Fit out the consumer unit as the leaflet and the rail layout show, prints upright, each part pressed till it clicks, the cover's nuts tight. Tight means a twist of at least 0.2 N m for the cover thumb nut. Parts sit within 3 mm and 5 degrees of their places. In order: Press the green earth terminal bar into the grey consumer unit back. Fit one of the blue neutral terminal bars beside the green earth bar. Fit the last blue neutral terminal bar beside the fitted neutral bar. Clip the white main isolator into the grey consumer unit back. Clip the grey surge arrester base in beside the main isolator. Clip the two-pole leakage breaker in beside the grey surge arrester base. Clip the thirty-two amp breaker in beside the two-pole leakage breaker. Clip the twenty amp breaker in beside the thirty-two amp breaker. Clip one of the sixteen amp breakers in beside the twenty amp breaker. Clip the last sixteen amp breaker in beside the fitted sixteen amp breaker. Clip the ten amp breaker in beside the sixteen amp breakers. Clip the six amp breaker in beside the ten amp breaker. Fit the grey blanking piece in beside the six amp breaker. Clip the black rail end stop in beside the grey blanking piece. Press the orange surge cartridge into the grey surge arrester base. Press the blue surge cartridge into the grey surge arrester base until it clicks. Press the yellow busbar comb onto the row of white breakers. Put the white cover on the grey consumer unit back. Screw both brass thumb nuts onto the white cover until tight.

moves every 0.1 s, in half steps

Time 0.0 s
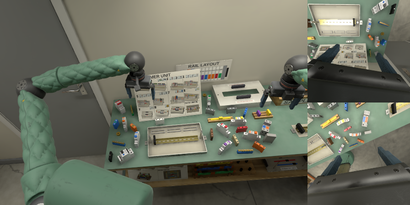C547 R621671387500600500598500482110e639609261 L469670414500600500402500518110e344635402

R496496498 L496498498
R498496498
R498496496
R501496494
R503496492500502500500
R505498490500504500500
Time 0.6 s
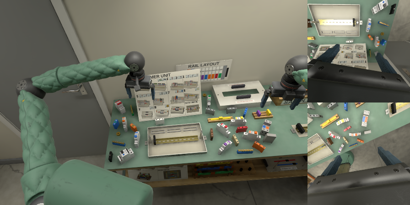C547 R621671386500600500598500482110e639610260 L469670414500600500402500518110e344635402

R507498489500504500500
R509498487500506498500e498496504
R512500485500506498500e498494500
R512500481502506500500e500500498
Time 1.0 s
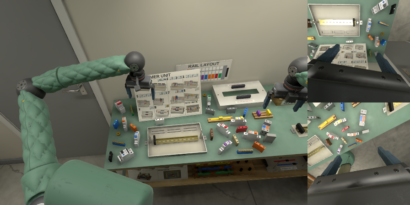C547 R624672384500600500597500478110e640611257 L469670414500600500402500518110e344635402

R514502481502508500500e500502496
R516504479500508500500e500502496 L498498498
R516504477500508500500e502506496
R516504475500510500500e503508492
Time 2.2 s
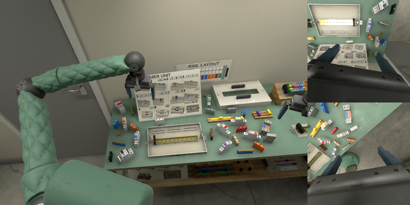C547 R637679370497600502590503456110e643622241 L469670414500600500402500518110e344635402

R513520473500512502500e507526491
R513522473500512502500e509530491
R510522475500512502500e509532493
R508524479500512502500e511536493
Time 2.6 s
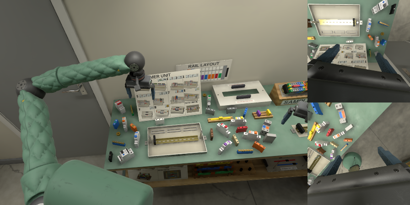C547 R640684365496600502586505449110e644627236 L469670414500600500402500518110e344635402

R504528480500512502500e513542495
R504528480500512504500e512544497
R502528482500512504500e513548495
R499530486500510504500e514554501
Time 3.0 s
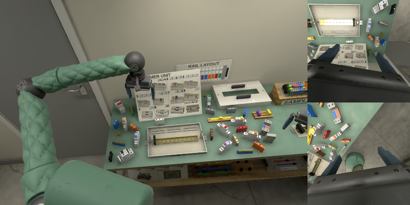C547 R641690362493600503581507442110e645634233 L469670414500600500402500518110e344635402

R495532489500510504500e516558506
R493532491500510502500e515560508
R488530495500510502500e515560508
R486530497500508504500e515562513
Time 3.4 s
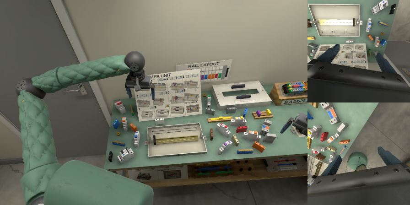C547 R641699360491600503575509435110e647642231 L469670414500600500402500518110e344635402

R484530500498508504500e516564520
R482532502498508504500e516564522
R481528506500506502500e514558523
R479528508500506502500e512554523
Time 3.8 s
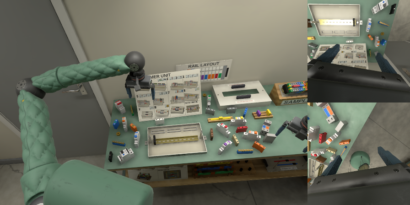C547 R637706361488599503571510431110e649652232 L469670415500600500402500518110e344635402

R477526510500506502500e511554529
R473526511498506502500e511550531
R473520513498504502500e511544533
R472522515498504502500e511542533
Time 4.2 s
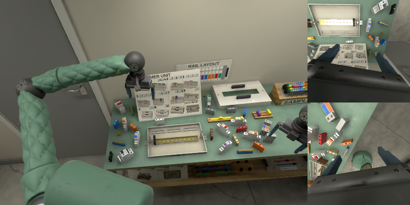C547 R633711363487599502569511428110e650660236 L469670414500600500402500518110e344635402

R472518517500504500500e511540535
R468518519500504500500
R468514519
R470514519498502500500
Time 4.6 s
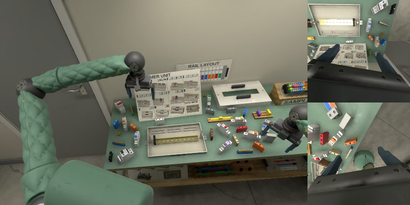C547 R626717368486599502567511426110e652665241 L469670414500600500402500518110e344635402

R470512517
R468510519500502498500
R468506519500502498500e504520541 Le510504503
R470504519498502498500e506518543
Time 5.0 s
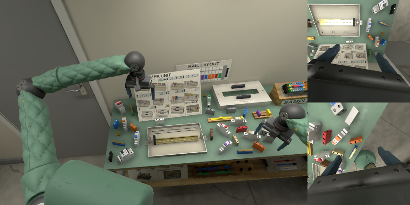C547 R621720372487599501565509425110e652669247 L469670415500600500402500518110e344635402

R468502521498502498500e505516549
R463504525498502496500e507516553
R468502521e505510547
R472500517500500496500e502508540
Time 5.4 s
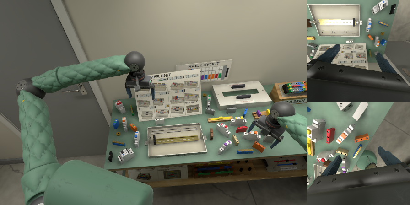C547 R615721376489599500565507424110e653671254 L469670415500600500402500518110e344635402

R474498516500500496500e504504539
R477498514500502496500e502502538
R477496514500502496500e502500536
R479496512498500496500e503500534
